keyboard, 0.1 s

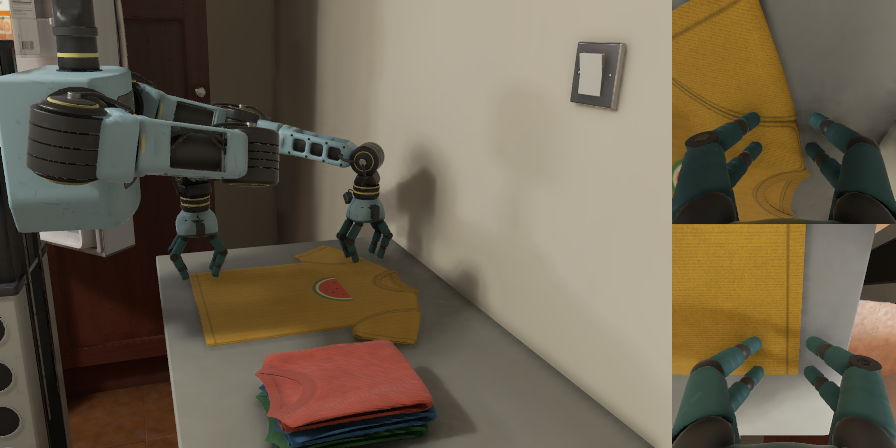R -283 485 1192, 0 100 0, -95 0 -32, 45, tips 19 -31 131, 19 31 131, -19 31 131, -19 -31 131. L 74 485 1310, 0 100 0, 88 0 48, 49, tips 19 33 131, 19 -33 131, -19 -33 131, -19 33 131. Base. Camera 1292, 1 30 95, 100 -2 0

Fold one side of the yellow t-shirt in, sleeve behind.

R> d1 f3 L> f4 x1
